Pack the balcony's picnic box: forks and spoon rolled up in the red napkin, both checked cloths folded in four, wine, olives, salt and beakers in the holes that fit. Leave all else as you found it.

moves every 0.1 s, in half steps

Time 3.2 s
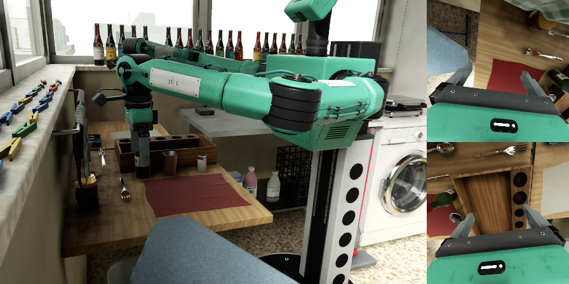C517 R429561566500600500461500592110e476518646 L456572447500600500461501592110e539526406

R502498499500500500497 L502498499500500500497
R500498498500504500500 L501498502500504502500
R495498497500510502493 L498498508499510504493
R489498495500516502500 L494500515497520505500
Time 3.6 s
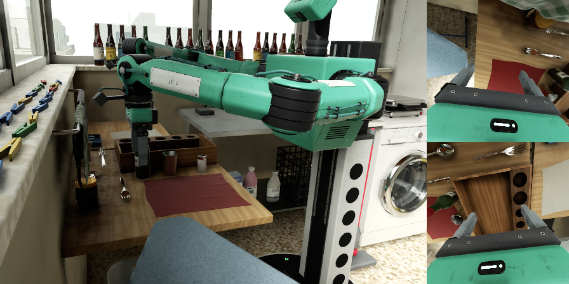C517 R428561566500600500465500594100e475518646 L455572448499600499465501594100e539526406

R483500494498524501494 L489502522496528507493
R481502494498528501500 L485502527496532509500
R481504494498530501493 L483504529495532511494
R481506492498528501500 L483506529495532511500
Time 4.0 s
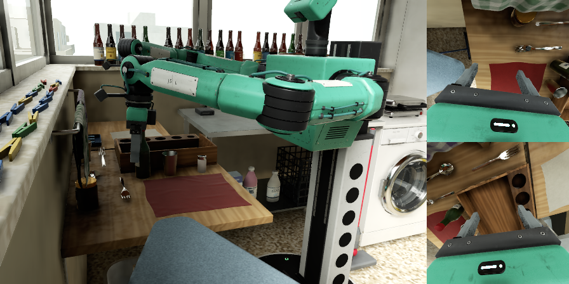C517 R423562565499600498485501599087e474518644 L452573453492600497487502599087e537527409

R481506492497528503493 L481506528495534511493
R481508492499528504500 L481508530494534509500
R481510492500530502494 L480510532494532509494
R481512494498530501500 L478510532495532511500e486504515
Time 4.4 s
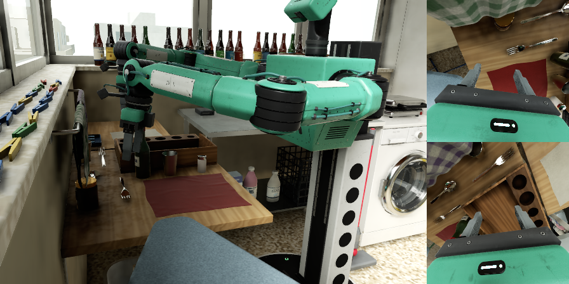C517 R419565563497600498506502600074e473519642 L447575460484599495511506599074e534528412

R481510492497528503493 L476510531495534511493e489502514
R481512492497528503500 L478512532495534511500
R481514492498528501494 L478514534496532509493
R481516494498528501500 L476514533496532509500
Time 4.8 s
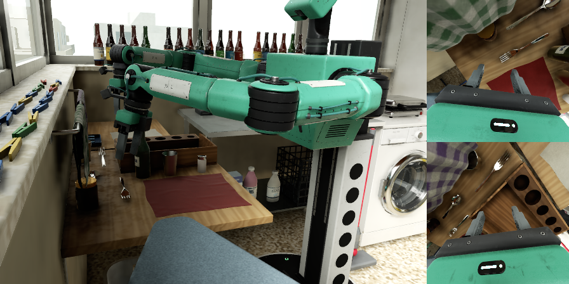C517 R414568562495600497526504596061e471519640 L441578467476597497534511593060e532529415

R481514494499530504493 L473514535495532511494
R483516494499530504500 L474516533495532511500
R484516490498528501494 L475514535495534511494
R483516492498528501500 L473514535495532511500
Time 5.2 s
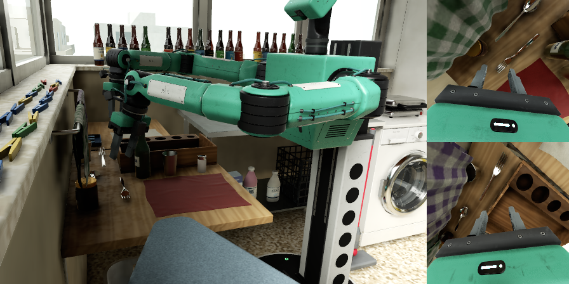C517 R410572560493600497546506589048e470520637 L435582475469595500555518582048e528532419

R483518494498530501496 L473516537493532511496
R483520492495532503500 L471520536491532510500
R483524492495532503495 L469522536489530512495e478506532
R483528492496532501500e492510482 L465526537487528513500
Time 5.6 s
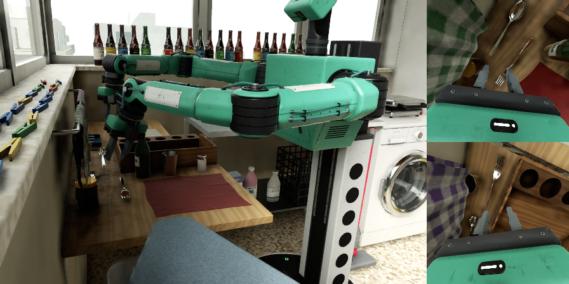C517 R406577559491600496565509576039e469523635 L428587482462592501570528566039e525534424

R483532492496532501496 L463528537486528515496
R483532492495532503500 L460532538487530513500
R485542492496532501495 L460538538487530513495
R483540494496532501500 L456536537487528513500
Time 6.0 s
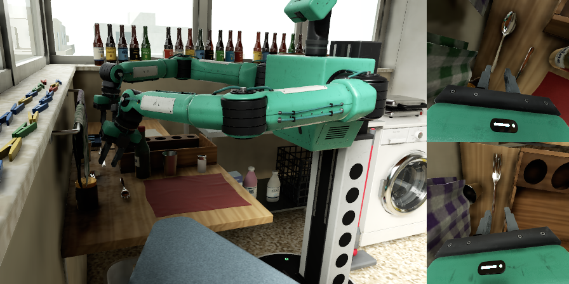C517 R402585558490599495581511558030e468525633 L419594490454589502579540547030e520537432

R483542492496532501500 L456540537489528514500
R485538492495530503500 L461536534489526512500
R491530494498522501500 L471526526491520510500
R497516497498514501500 L484514517494512507500
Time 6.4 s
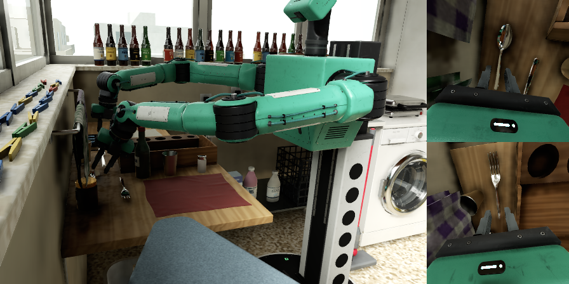C517 R399593557488599495590513542030e466529630 L412601497448585503582549530030e516542441

R500504498500506502497 L497504505497506503497
R502498499500500500497 L502498500500502502497
R502496499500498500500
hold
hold
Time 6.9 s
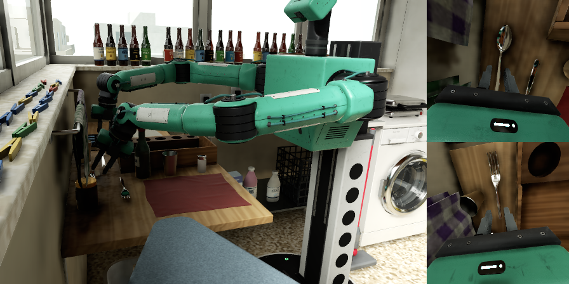C517 R398593557488599494590514541027e466529630 L411602497447585504582550528027e516542442

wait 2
R504496499 L504496499
R506494499 L506494499
hold
L504496499
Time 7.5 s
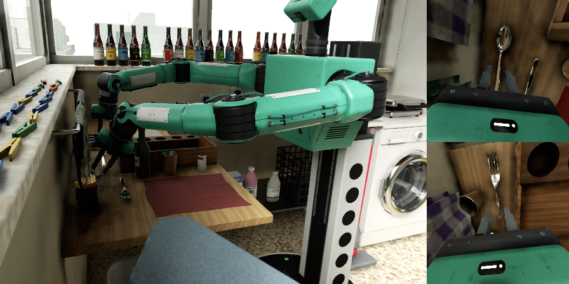C517 R399593557487599494590514541027e466529631 L411601498447585504582550528027e516542441

hold
hold
R498516501502504500500 L498510501
R491536504506508499497 L495522505500500500497
R488556507509512498500 L490532508
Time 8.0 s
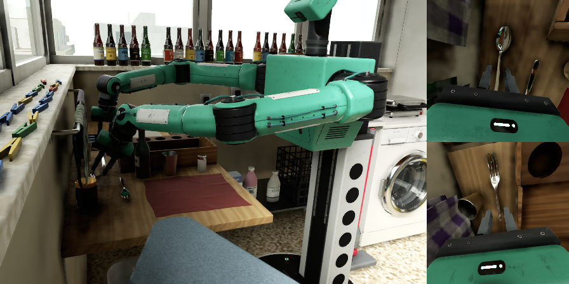C517 R398596557488599497591513538024e466531629 L411603498447585504582550528025e516544443

R488564507509512498500 L488532506
R492562506506508499500 L491528504
R496552501 L495520503
R500536500 L498512501
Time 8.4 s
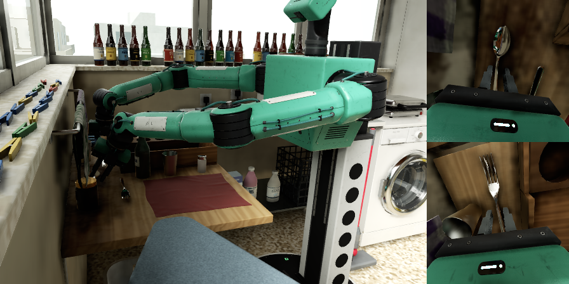C517 R395609558489599502594510534024e464536625 L408610499447585504582550528024e515547447

R502522500 L500506500
R502510500
R502502499 L502498499
hold
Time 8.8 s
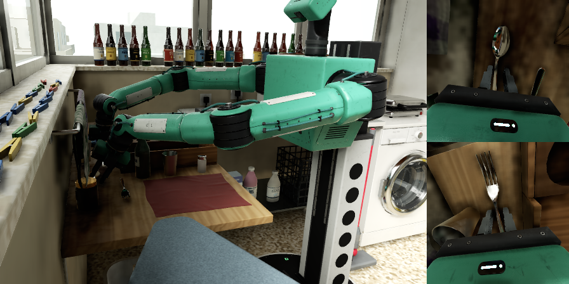C517 R395613559489599501594510534024e464537624 L408611499447585504582550528024e515548448

hold
R502496499500500500494 L499498498500502500494
R500498498 L497498497
R500498498500500500495 L497500497502500500494
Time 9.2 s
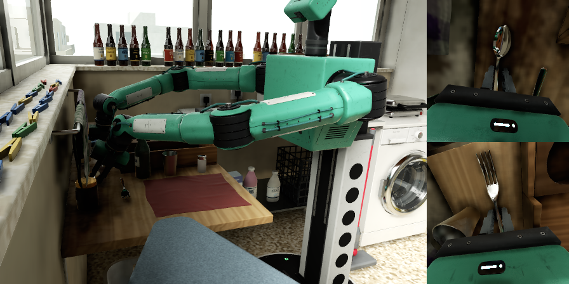C517 R395613558489599501594510534018e464537624 L407611499447585504582550527018e515548448

L497500497
R502496500500500500496 L499502496
hold
R504496501500500500497
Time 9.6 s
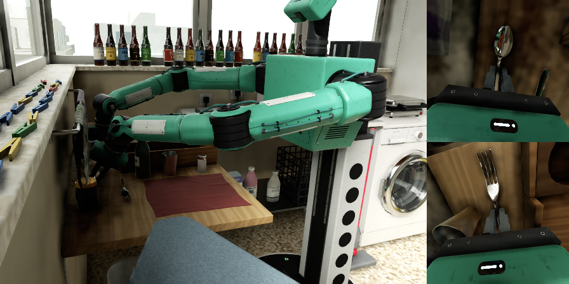C517 R395613558489599501594510534008e464538624 L406612499447585505582550528013e514549449

hold
R502498499 L502498499500500500496
hold
L502498499500500500497
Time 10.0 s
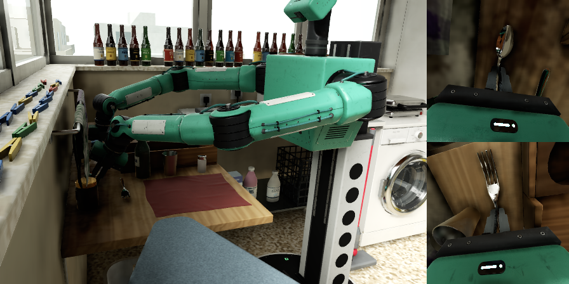C517 R395613558489599501594510534007e464538624 L406612499447585505582550528008e514549449

hold
L504500499500500500497
hold
hold
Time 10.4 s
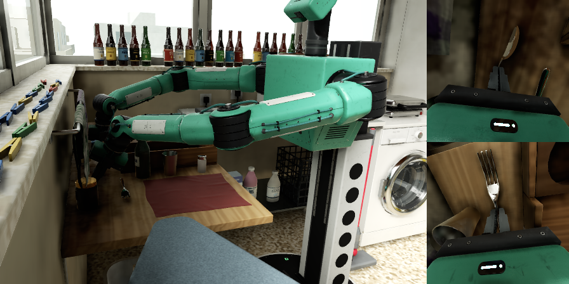C517 R395613558489599501594510534007e464538624 L406611499447585504582550528001e514549449

L504500501500500500504
hold
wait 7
L506490499e500490500
L513478499
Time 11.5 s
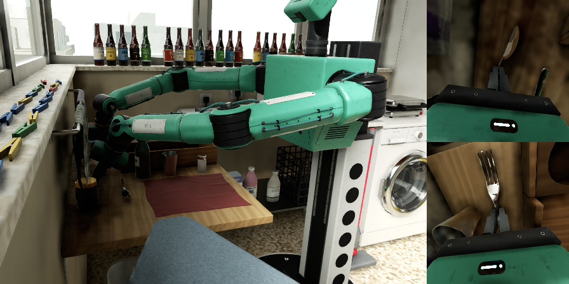C517 R395613558489599501594510534007e464538624 L407611499447585504582550528002e514548448

L522462493
L536458486
L548458472
L558466462500500500500
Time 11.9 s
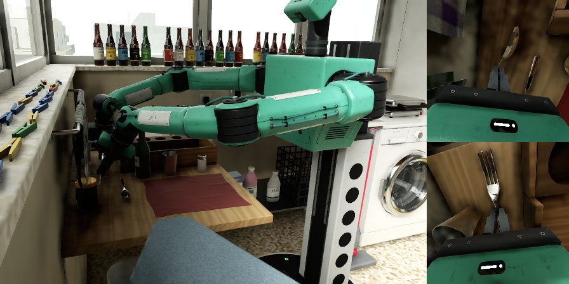C517 R395613558489599501594510534007e464538624 L414603495447585504582550528002e517543439

L569474448
L580478440e547484414
L585484444e552484416
L586492456
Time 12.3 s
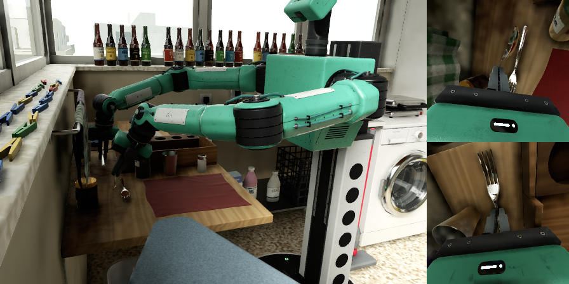C517 R395613558489599501594510534007e464538624 L430599484447585504582550528002e527539421

L591498470
L596498477
L598500486
L598502494500500500500e543498457
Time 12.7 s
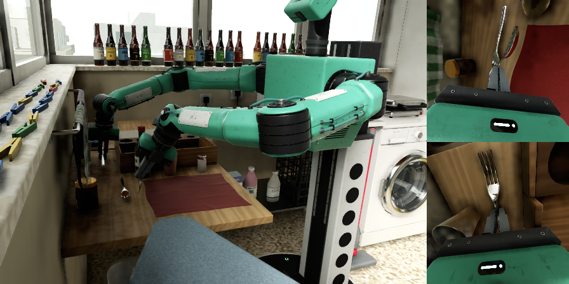C517 R395613558489599501594510534007e464538624 L449599480447585504582550528002e537539408

L597508508
L594514520
L592528528
L584536528
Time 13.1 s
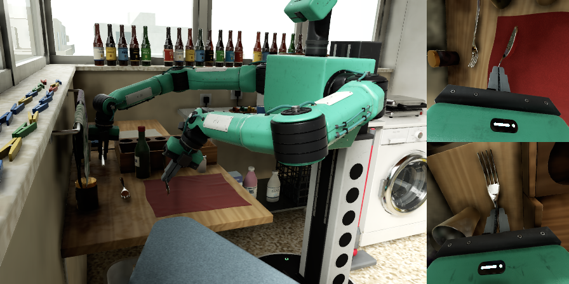C517 R395613558489599501594510534007e464538624 L469603484447585504582550528002e544541403

L559538520
L531534509
L512526503e500510502
L506516501
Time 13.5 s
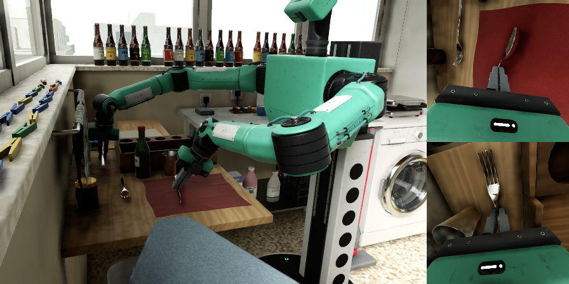C517 R395613558489599501594510534007e464538624 L474610486447585504582550528002e545546402

L502506500
hold
hold
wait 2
L502500499500500500510
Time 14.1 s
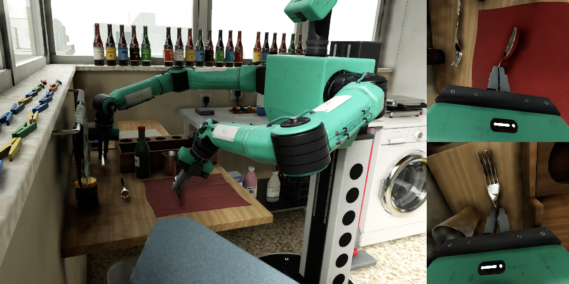C517 R395613558489599501594510534007e464538624 L474611486447585504582550528002e545546403

hold
hold
hold
L502498500500500500507
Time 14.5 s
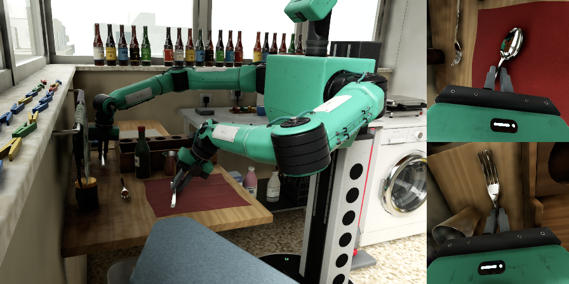C517 R395613558489599501594510534007e464538624 L474611486447585504582550528012e545546402

L502496500
L502494500500500500503
L504492501
L508490502
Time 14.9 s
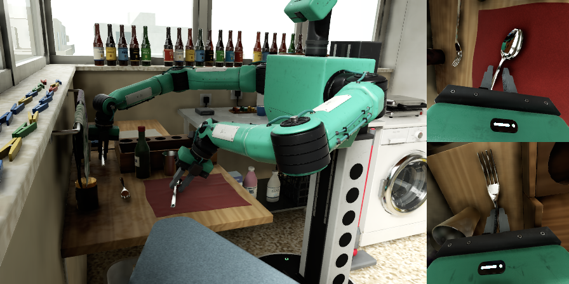C517 R395613558489599501594510534007e464538624 L474610486447585504582550528022e545546403

L512482503
L512476503
L508482502
L506492501500500500503
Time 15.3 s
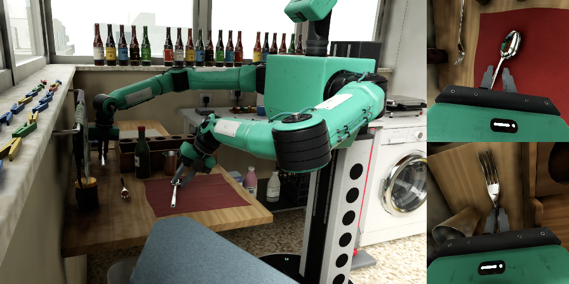C517 R395613558489599501594510534007e464538624 L476607487447585504582550528022e545544402

hold
hold
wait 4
L500498500
hold
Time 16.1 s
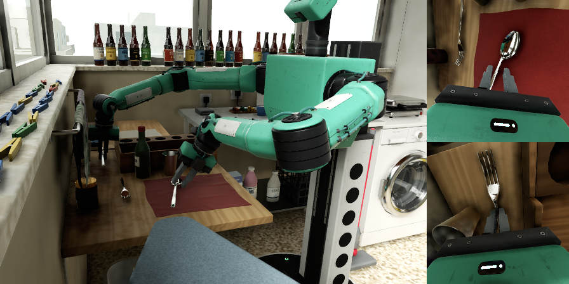C517 R395613558489599501594510534007e464538624 L476607487447585504582549528025e545544402

hold
hold
L497480497501498496500
L489464495500498490500
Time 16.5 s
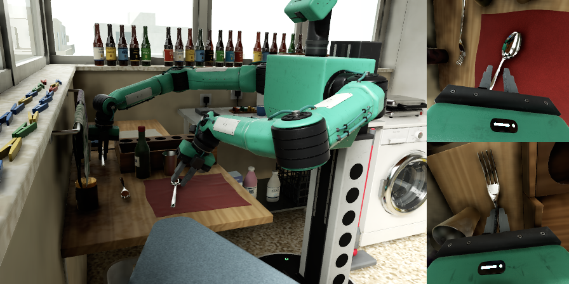C517 R395613558489599501594510534007e464538624 L475604487449586504583548529025e545543402

L473460494500498482500
L456468494500496475500
L442478495500496473500
L429486496502498474500
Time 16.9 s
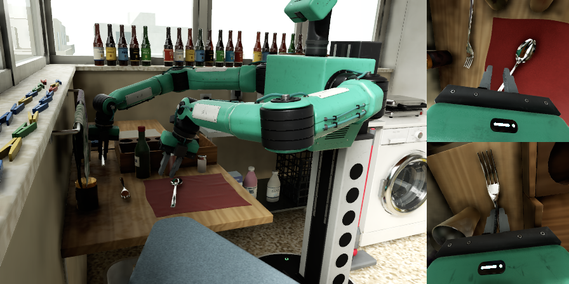C517 R395613558489599501594510534007e464538624 L465599485465594503589533531025e539537407

L422492500504498472500
L417494503502498472500
L418496508502498474500
L422502511502498476500e439502586
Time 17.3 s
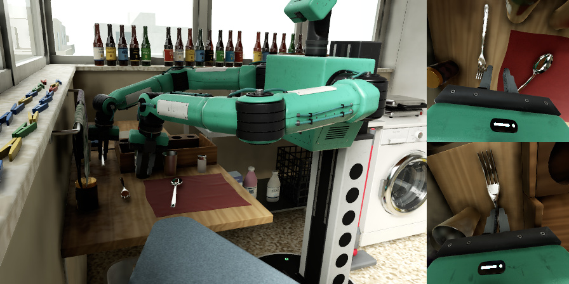C517 R395613558489599501594510534007e464538624 L447598486485599505594513532025e527536420

Re498496491 L427514514503498478500e444510590
L432526517504500482500e450520593
L449530517503500488500
L466528515500500492500
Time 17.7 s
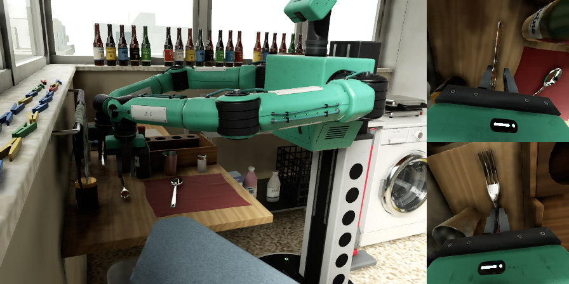C517 R395613558489599501594510534007e464537624 L434603490497600507594500533025e517539438

L482514506
L496504501
hold
hold
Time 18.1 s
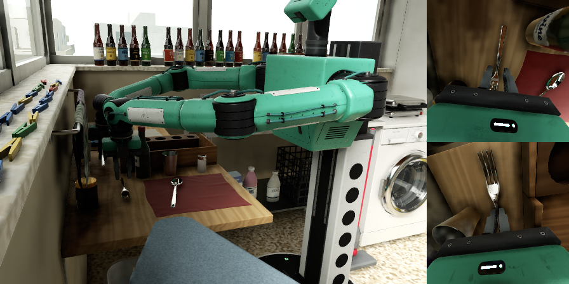C517 R395613558489599501594510534007e464537624 L433605491498600506595500533025e516540442

L504520499498498500497
L504538501498498500495
L503542503498498500500
L502528500
